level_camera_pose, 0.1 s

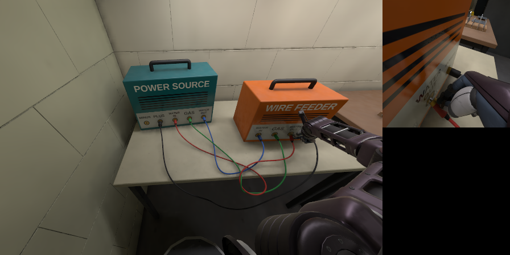R 545 495 458, -19 88 44, 98 16 10, 0, tips 12 39 103, 20 41 105, 5 42 104, -8 34 53, -18 33 48. Base. Head -24 43. Camera 1362, 0 68 73, 100 0 0
R636624365481588544598516510000t500500500i500500500m500500500r500500500l500500500 B500500500 E500500

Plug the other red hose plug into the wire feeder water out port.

Rt503517492i497490495m499490495r500500498l501500499 E500501
